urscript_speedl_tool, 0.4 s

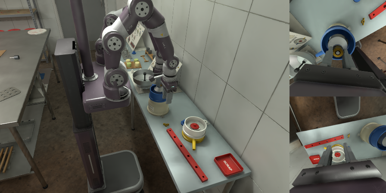R 126 590 801, 0 100 0, -30 0 95, 38. L 108 662 1076, 1 100 -1, -45 0 -89, 32. Base. Camera 1688, 1 58 81, 100 -1 0

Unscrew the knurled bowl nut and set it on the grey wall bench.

speedl(in_tool([0.000, 0.000, 0.000, 0.00, 0.00, 0.00]), a=5) # right
rq_move(152) # right
speedl(in_tool([0.002, 0.000, 0.000, -0.02, -0.01, -0.05]), a=5) # left
rq_move(142) # left
set_base([0.000, 0.000, 0.000])
